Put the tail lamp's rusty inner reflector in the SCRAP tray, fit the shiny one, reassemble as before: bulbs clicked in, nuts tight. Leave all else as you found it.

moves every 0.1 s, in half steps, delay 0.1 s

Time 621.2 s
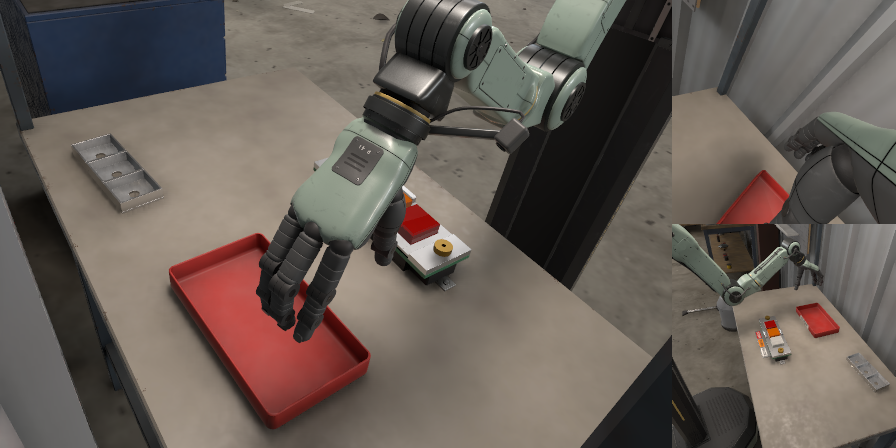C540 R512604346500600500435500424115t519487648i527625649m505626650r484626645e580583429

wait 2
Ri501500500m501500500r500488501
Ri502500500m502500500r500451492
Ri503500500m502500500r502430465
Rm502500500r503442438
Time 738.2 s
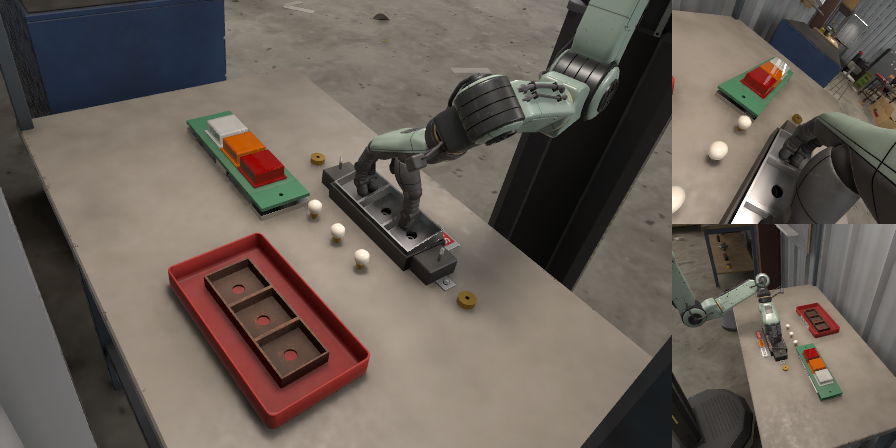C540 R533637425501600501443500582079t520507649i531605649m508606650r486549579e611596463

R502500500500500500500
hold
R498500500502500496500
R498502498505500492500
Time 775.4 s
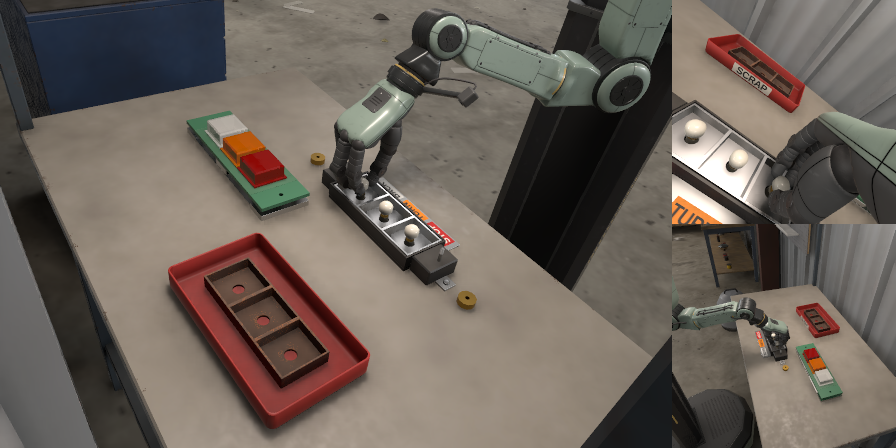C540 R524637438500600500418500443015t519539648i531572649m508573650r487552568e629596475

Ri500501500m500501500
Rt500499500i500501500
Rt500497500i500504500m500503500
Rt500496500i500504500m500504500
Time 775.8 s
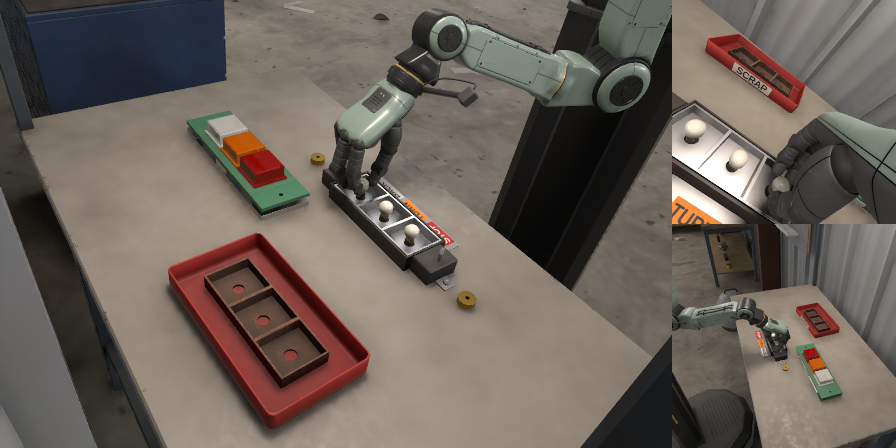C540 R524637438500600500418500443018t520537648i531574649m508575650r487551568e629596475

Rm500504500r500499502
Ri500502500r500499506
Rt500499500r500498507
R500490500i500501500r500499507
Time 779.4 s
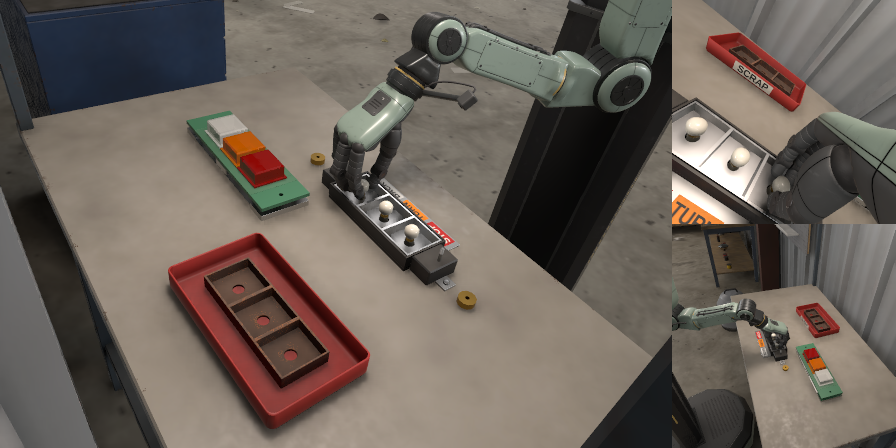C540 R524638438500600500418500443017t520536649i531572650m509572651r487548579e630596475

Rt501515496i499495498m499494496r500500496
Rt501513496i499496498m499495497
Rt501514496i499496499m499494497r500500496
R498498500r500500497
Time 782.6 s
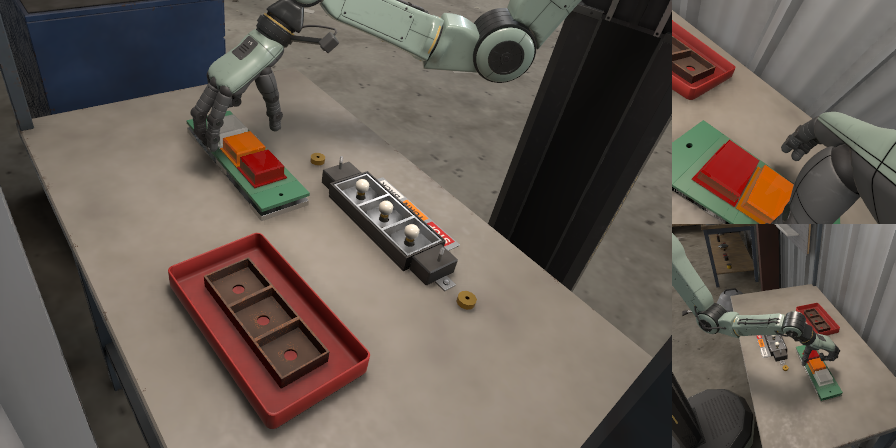C540 R471630457500600500418500443107t519493648i531619650m508619650r487549580e577587475

R500500500500498500500
hold
hold
R502512500
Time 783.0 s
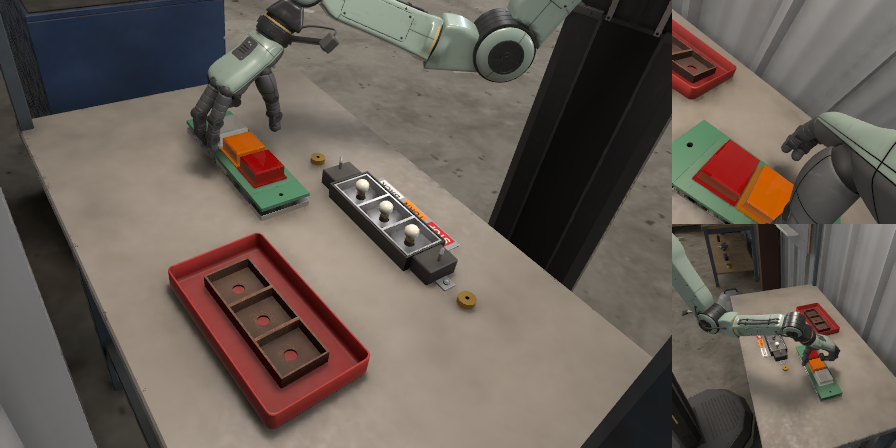C540 R471630457500600500418500443107t519493648i531619650m508619650r487549580e577587475

R502526500
R502536500
R500540500
R500536500
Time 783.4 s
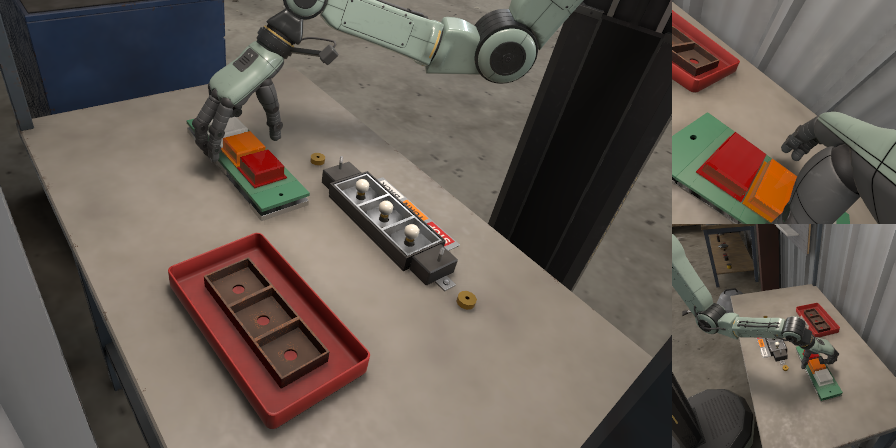C540 R471637457500600500418500442107t519493648i531619650m508619650r487549580e578588475

R500528500
R500516500
hold
hold
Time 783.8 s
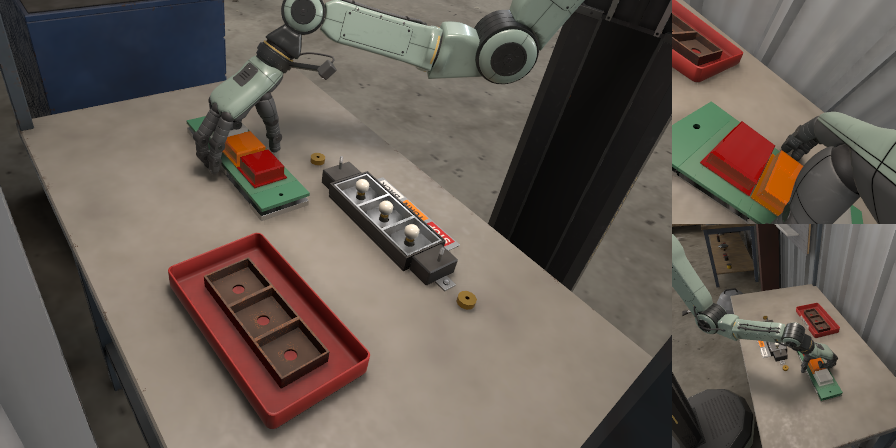C540 R471641457500600500418500443107t519493648i531619650m508619650r487549580e579588475

Rt500503500i500498500m500499500
Rt500506500i500494500m500495500
Rt500509500i500492500m500492500
Rt500510500i500490500m500490500
Rt500510500i500490500m500490500
Rt500499500i501500500m500495500
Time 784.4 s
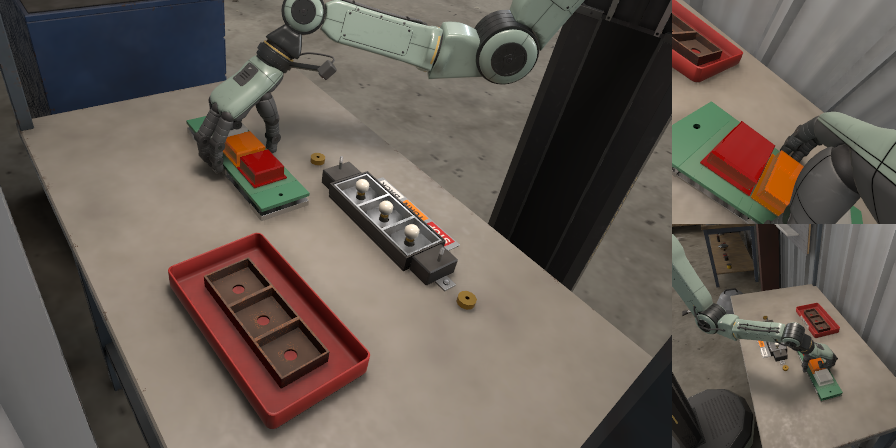C540 R471641457500600500418500443089t519502649i531610650m508610650r487549580e579588475

Rt500508501i500498501m500499500r500500499
Rt501517501i499494501m500496500r500500496
R500498500t501523500i499490500m500493499
R500490500i499490500m499491499r500500496
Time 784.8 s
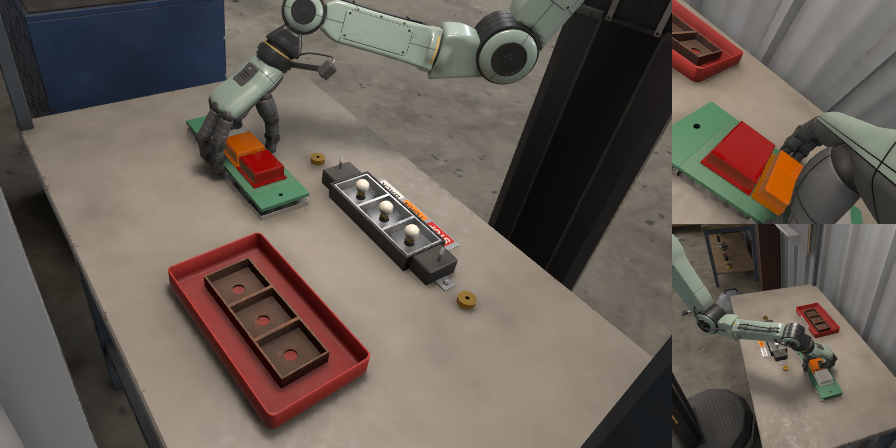C540 R471641457500600500418500443088t519503649i531610650m508610650r487549578e579588475

R500478500r500500497
R500460500r500500497
R504448498i500489501r500500497
R521448488t500520500m500491499r500501497
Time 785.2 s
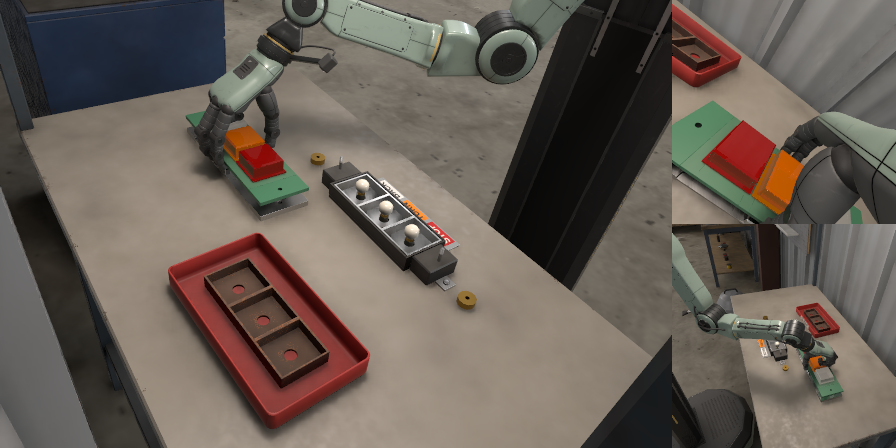C540 R471635457500600500418500443086t520504649i530610650m508610650r487549573e578588475

R544458476
R568476464r500501497
R580492455
R587500454
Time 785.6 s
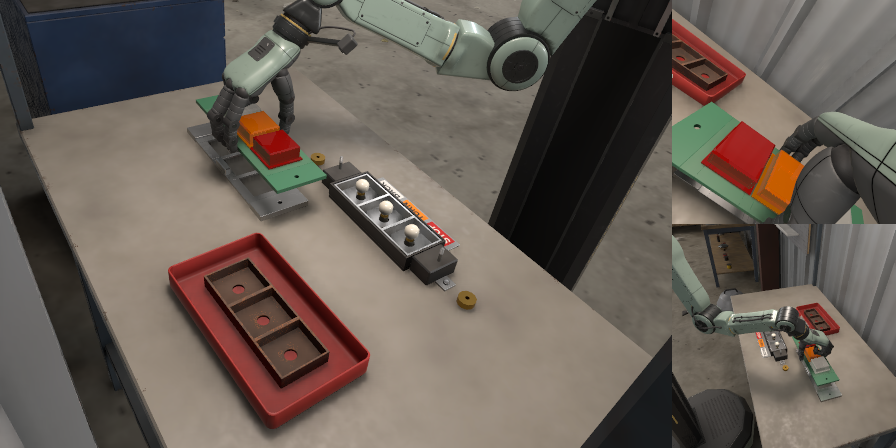C540 R482627451500600500418500443086t519504649i531610650m508610650r487550569e590592473

R587500454r500502498
R585500454
R584500456
R587500454
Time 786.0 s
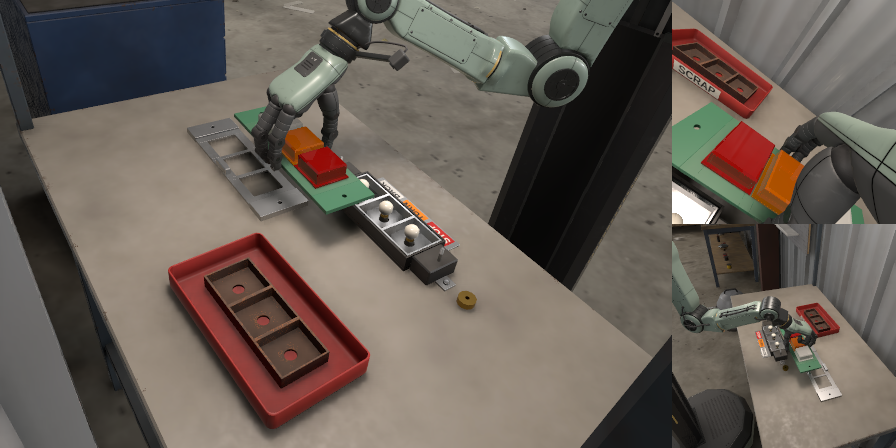C540 R501627441500600500418500443086t519504649i531609650m508610650r487552567e607596471

R587500454
R585500454
R584500456
R580502457
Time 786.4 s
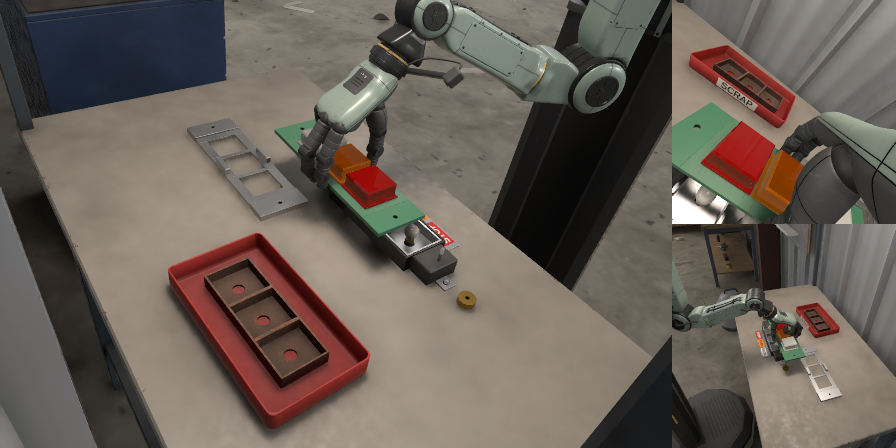C540 R520627431500600500418500443087t519504649i531609650m508610650r487552567e623597474

R572506462
R546514476
R519520490
R504516496
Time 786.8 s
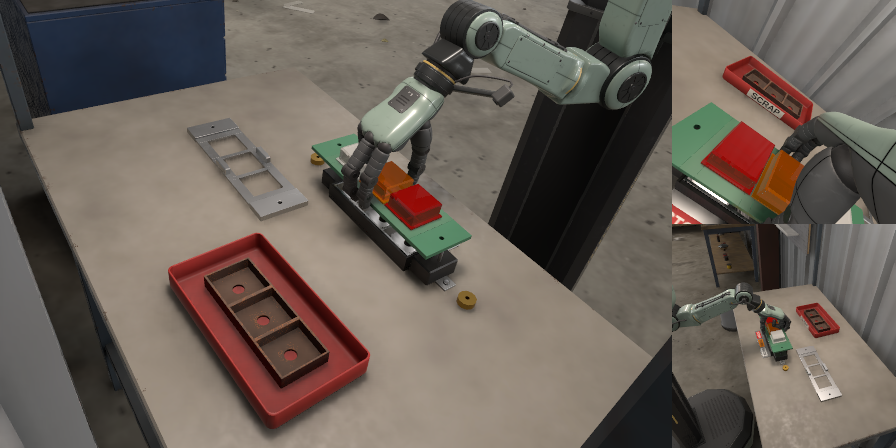C540 R533630425500600500418500443087t519504649i531609650m508610650r487552567e632596478

hold
hold
hold
R502502502
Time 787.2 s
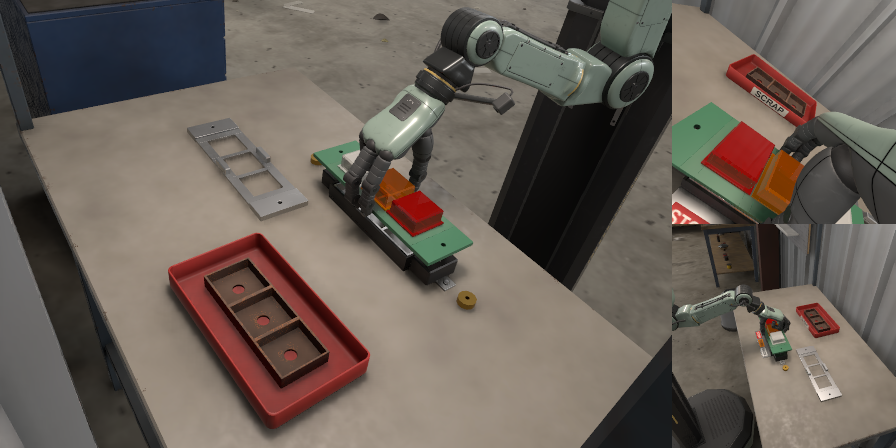C540 R534631424500600500418500443087t519504649i531609650m508610650r487552567e632596478

R502506502498502498500
R502510502
R500512500
R500512500
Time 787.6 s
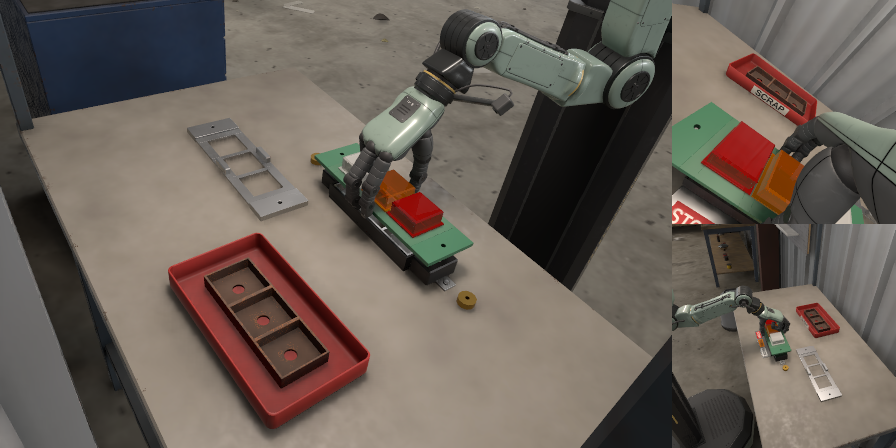C540 R534633425501600499418501443087t519504649i531609650m508610650r487552567e633596478

R500508500
R500504500
hold
hold
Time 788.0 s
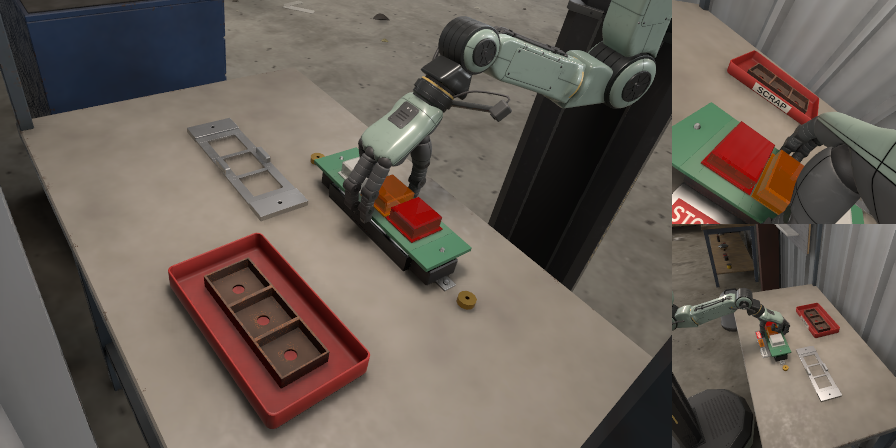C540 R534635425501600499418500443087t519504649i531609650m508610650r487552567e633596478

R500506500
R500514500
R500516500
R500512500
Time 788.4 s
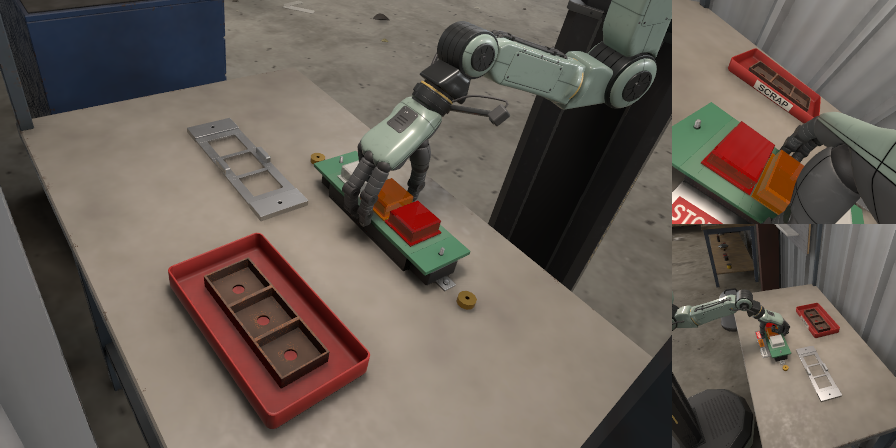C540 R534637425501600499418501443087t519504649i531609650m508610650r487552567e633596479

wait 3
R500500500t501510500i499495500m500495500
Rt500501500i500500501m500499500
Rt500499500i500501500m500501500
hold
Rt500499500i500501500m500501500
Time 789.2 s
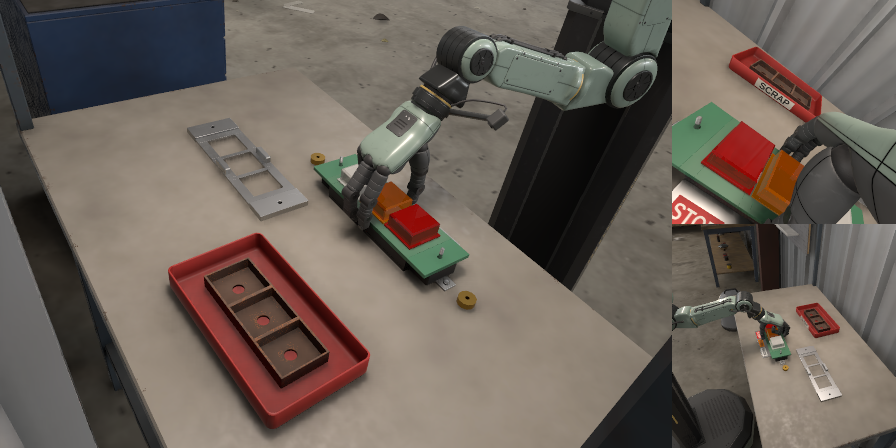C540 R534638425501600499418500443090t519502649i531611650m508611650r487552567e634596479

Ri500501500m500501500
Rt500495500i500505500m500505500r500500501
Rt500492500i500508500m500508500r500498505
Ri500506500r500499506
Rm500503500r500499506
Rr500499506
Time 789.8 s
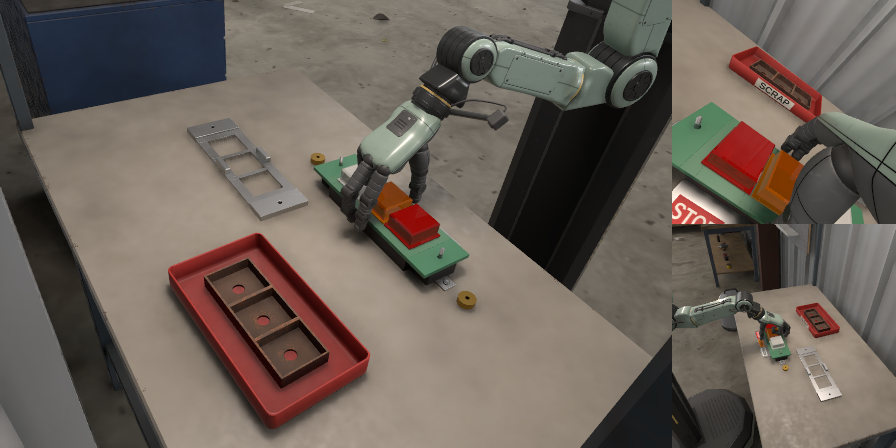C540 R534638425501600499418500443107t519493649i531619650m508619650r487550572e634596479

Rr500499505
R500494500r500499504
R500482500r500499503
R500462500
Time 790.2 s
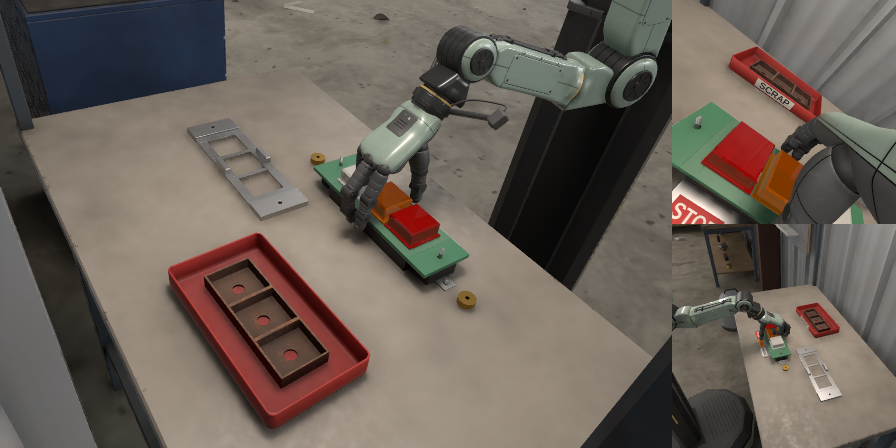C540 R534637425501600499418500443107t519493649i531619650m508619650r487549578e633596479

R498444502
R479446512
R447462527
R422480541
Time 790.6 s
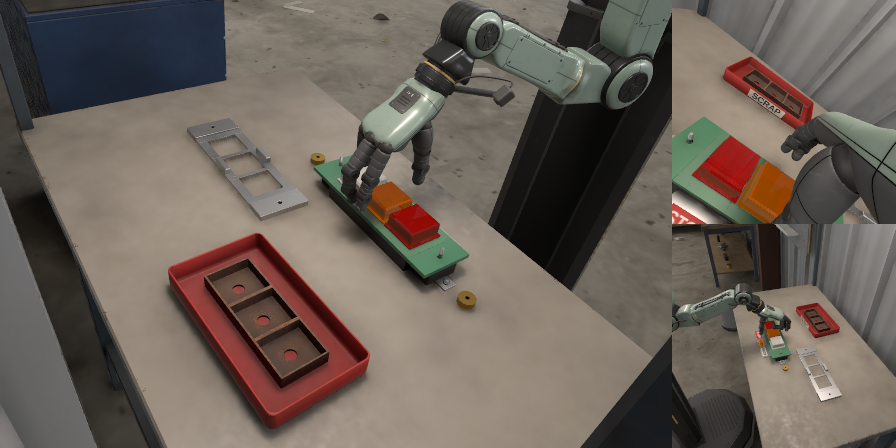C540 R531627426501600499418500443107t519493649i531619650m508619650r487548580e627596475

R409494548
R405500550
R407500550502500502500
R407498550
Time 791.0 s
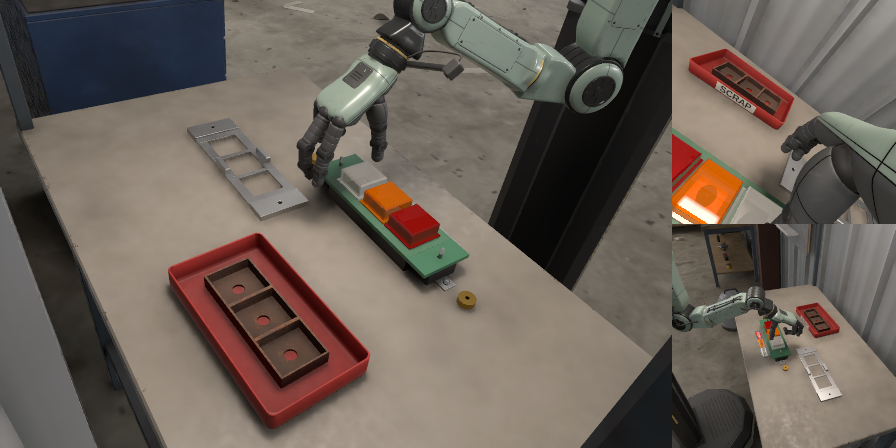C540 R511625437501600499418500443107t519493649i531619650m508619650r487548580e610596472

R407498550
R407498550
R407500550
R407500550
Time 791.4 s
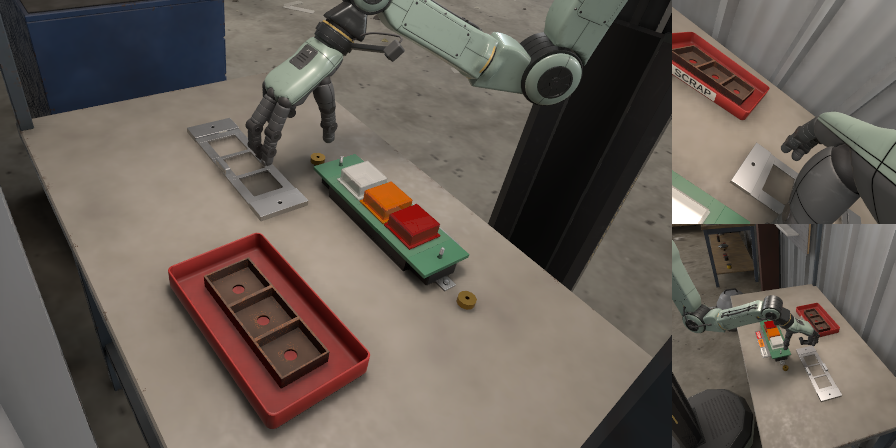C540 R490625447501600499418500443107t519493649i531619650m508619650r487548580e591592472

R409502548502500502500
R426516537
R458538522
R483548508
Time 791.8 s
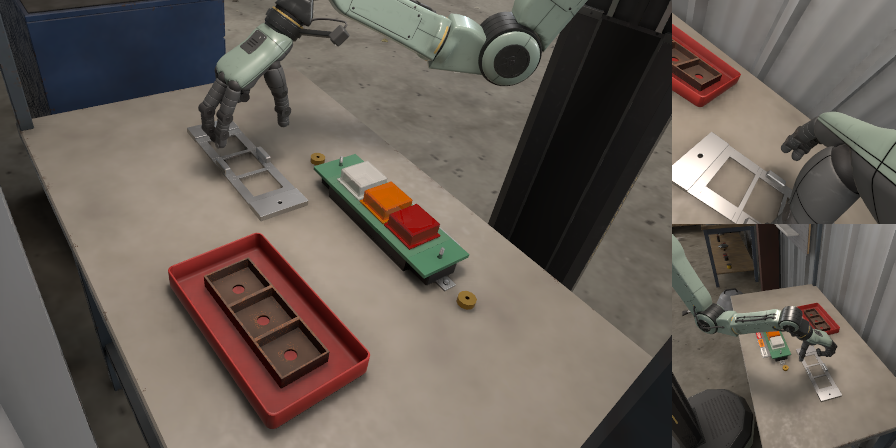C540 R472628457501600500418501443107t519493649i531619650m508619650r487548580e577587475

R498540502
R502526498
hold
hold
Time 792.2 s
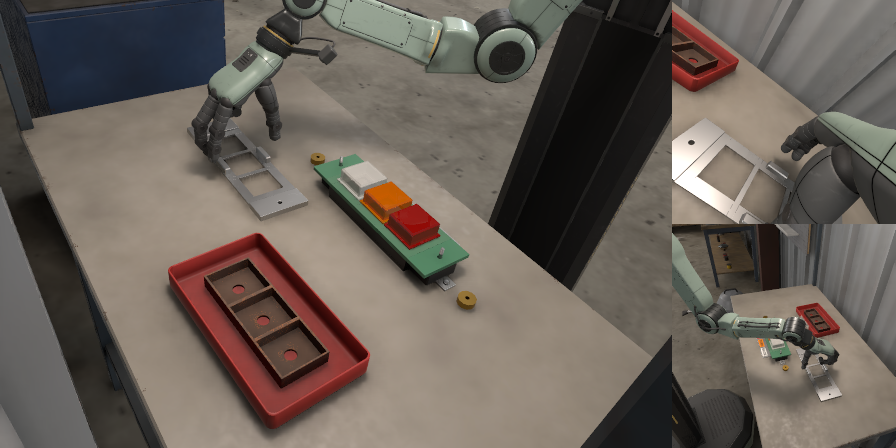C540 R471635457501600500418500443107t519493649i531619650m508619650r487548580e578588475

hold
R500508500
R500516500500502502500
R500526500
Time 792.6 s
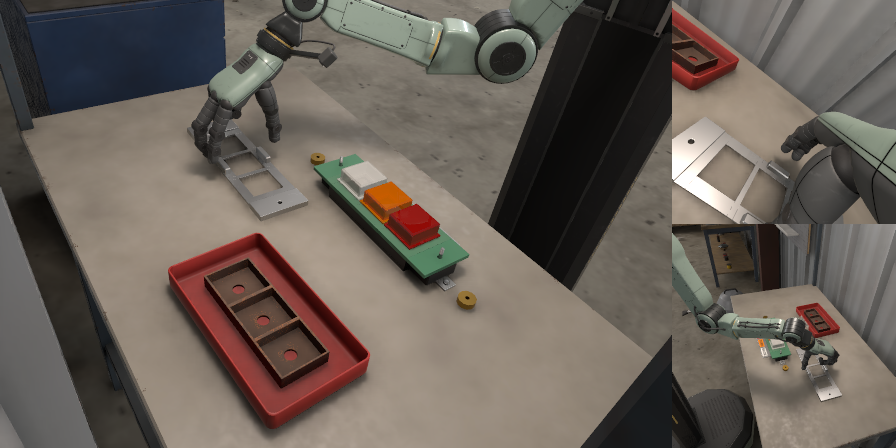C540 R471637457500600500418500443107t519493649i531619650m508619650r487548580e579588475

R500532500
R500528500
R500520500
R500510500
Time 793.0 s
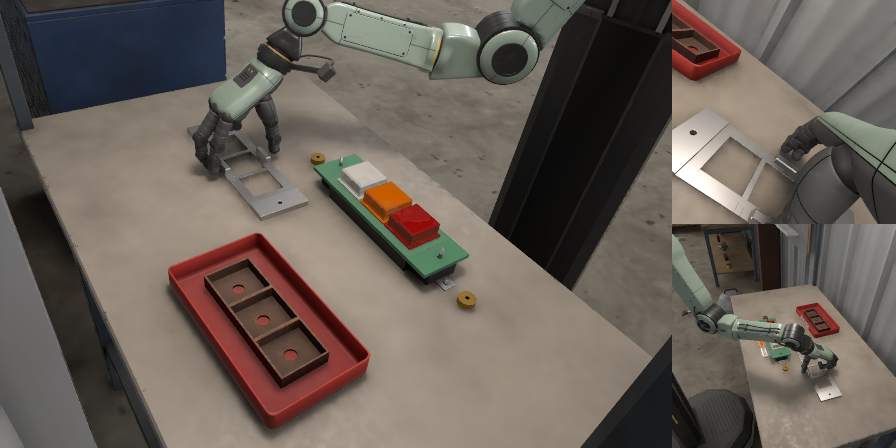C540 R471642457500600500417500444107t519493649i531619650m508619650r487548580e579588475

hold
hold
R502500500t500504500i500498500m500497500
Rt500507500i500494500m500493500
R500500500t500510500i500492500m500490500
